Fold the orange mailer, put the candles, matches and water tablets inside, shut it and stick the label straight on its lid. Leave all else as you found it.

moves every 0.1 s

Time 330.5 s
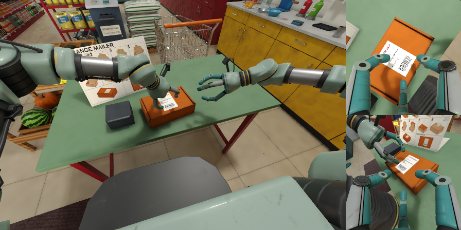C551 R533589359411543512540565564059t500462647i532519646m467519646e626542298 L494599360530585544595473486076t500541647i536479647m452472647e413530301

L458474475
L458475475m505503500
L458475475
L467481480
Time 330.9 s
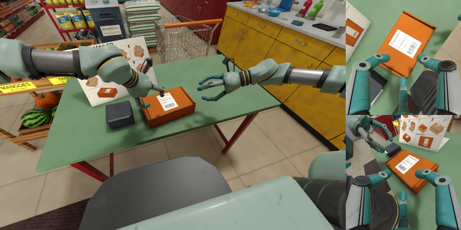C551 R534589360411543512540565564059t500462647i532519646m467519646e627542298 L477589350530584544595473486067t500541647i536479647m464479647e398523291

L482489488
hold
hold
L500499499
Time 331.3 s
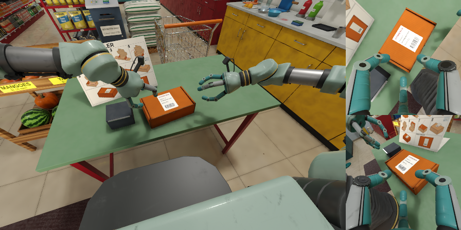C550 R534589360411543512540565564059t500462647i532519646m467519646e627542298 L473586347530585544595473486067t500541647i536479647m464479647e394522288

hold
R498498498500500500500
hold
hold
